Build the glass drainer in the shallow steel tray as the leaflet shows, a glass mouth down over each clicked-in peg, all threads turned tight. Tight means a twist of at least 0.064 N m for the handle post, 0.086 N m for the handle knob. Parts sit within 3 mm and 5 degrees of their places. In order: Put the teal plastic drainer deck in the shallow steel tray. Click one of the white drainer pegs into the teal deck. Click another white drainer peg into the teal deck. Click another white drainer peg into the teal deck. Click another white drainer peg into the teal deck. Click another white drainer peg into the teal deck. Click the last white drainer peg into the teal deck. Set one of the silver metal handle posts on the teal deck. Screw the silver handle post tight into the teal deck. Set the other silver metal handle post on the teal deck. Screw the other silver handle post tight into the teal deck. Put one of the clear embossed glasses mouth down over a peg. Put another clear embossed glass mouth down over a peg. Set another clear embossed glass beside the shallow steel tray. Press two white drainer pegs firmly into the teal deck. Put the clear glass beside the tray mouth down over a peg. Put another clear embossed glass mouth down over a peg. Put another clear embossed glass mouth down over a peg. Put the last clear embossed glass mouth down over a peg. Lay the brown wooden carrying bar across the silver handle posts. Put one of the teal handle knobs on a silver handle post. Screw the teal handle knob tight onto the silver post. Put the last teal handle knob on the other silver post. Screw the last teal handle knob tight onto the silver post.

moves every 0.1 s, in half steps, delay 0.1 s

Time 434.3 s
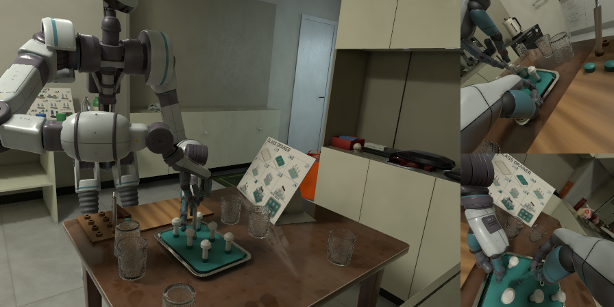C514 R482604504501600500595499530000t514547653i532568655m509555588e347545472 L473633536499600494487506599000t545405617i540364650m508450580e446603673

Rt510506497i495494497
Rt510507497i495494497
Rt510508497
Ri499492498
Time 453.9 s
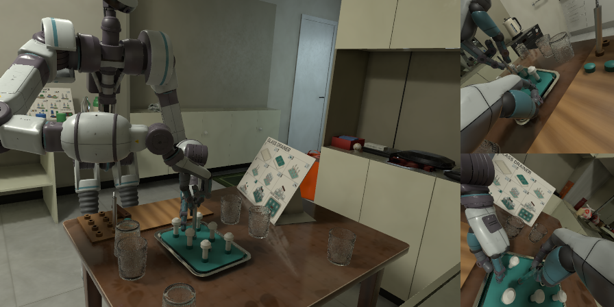C514 R482605504501600500595499530000t516545653i528570654m509555588e347546472 L473633535499600494487506599000t545405617i540364649m508450580e446603673

Rt510508498i497493498
hold
Rt503498500i499502500
Rt500495500i499505500
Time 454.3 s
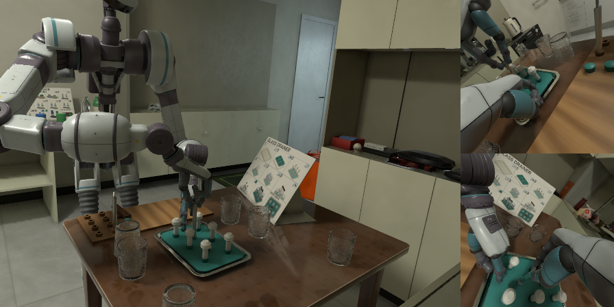C514 R482605504501600500595499530000t524544653i524572655m509555588e347546472 L473633535499600494487505599000t545405617i540364649m508450580e446603673

Rt498495499i501504499
Rt493498500i505502500
Rt488503500i510497500
Rt487507500i512494500
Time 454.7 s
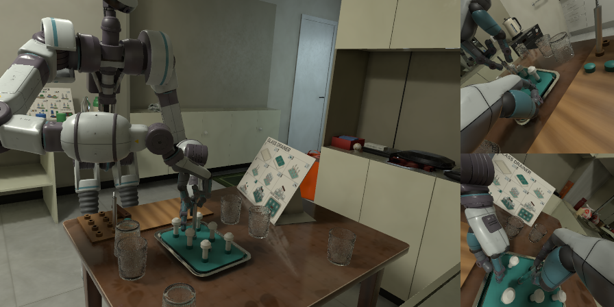C514 R482605504501600500595499530004t517540653i529575655m509555588e347545472 L473633535499600494487505599000t545405617i540364649m508450580e446603673

Rt491508500i508492500
Rt499508499i502493499
Rt505509499i496491498 Li498510504
Rt509509499i495491498
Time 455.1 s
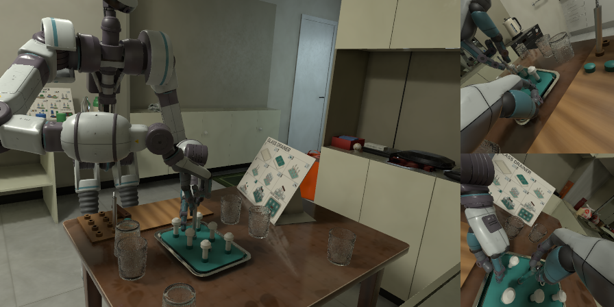C514 R482605504501600500595499530000t510549653i536566654m509555588e347545472 L473633535499600494487506599000t545405617i540364650m508450580e446603673

Rt509505500i496495499
Li499510503
Rt509504499i497496498
Rt510505498i496496497
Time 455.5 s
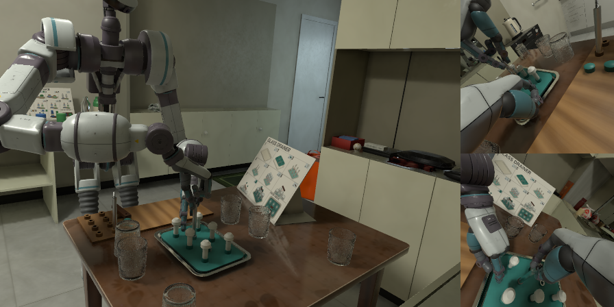C514 R482605504502600500595499530000t512548653i533566655m509555588e347545472 L473633535499600494488506599000t545405617i540364650m508450580e446603673

R501504497t511505498i496496497
Rt511506498i496495497
Rt511507497i496494497
Ri496493497
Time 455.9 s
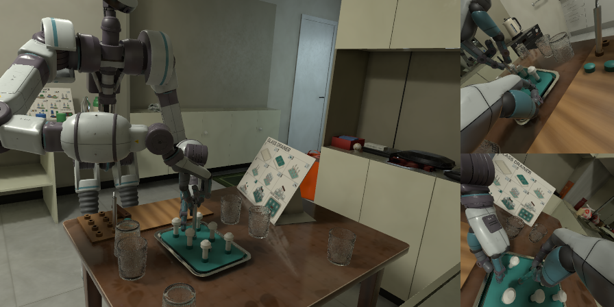C514 R482605504501600500595499530000t519545653i528570655m509555588e347546472 L473633535499600494488505599000t545405617i540364650m508450580e446603673

Rt507509497
Rt500498500i498502500
Rt499495500i499505500
Rt498494500
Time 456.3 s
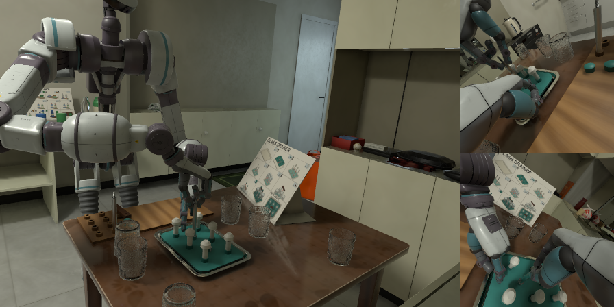C514 R482605504501600500595499530001t524543653i524573654m509555588e347546472 L473633535499600494488505599000t545405617i540364650m508450580e446603673

Rt494497500i503503500
Rt490501500i509499500
Rt487506500i512495500
Rt489508500i511493500
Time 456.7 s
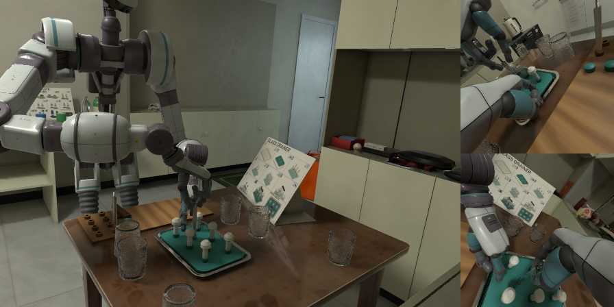C514 R482605504501600500595499530003t514541653i532574654m509555588e347546472 L473633535499600494488506599000t545405617i540364650m508450580e446603673

Rt495508500i504493500 Li499510503
Rt503509499i498492498
Rt508509499i494490498
Rt509505499i495494498
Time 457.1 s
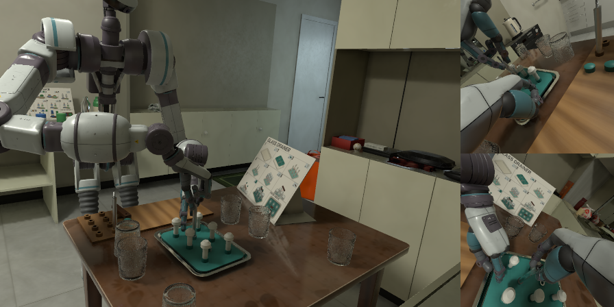C514 R482605504501600500595499530000t510550653i535566654m509555588e347546472 L473633535499600494488506599000t545405617i540364649m508450580e446603673

hold
Rt509505499
Rt509505499i497496498
Rt509506498i496495497
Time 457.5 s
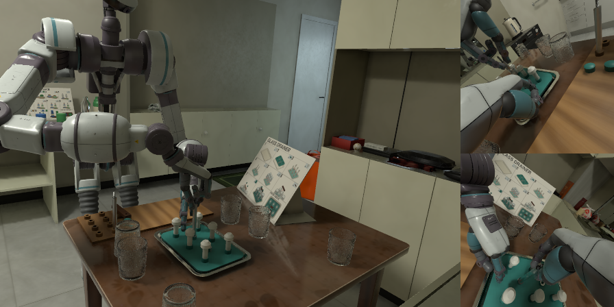C514 R482605504501600500595499530000t513547653i532567654m509555588e347546472 L473633535499600494487505599000t545405617i540364649m508450580e446603673

Rt510506498i495495498
Rt510507497i496494497
Rt509508497i496493497
Rt507509497
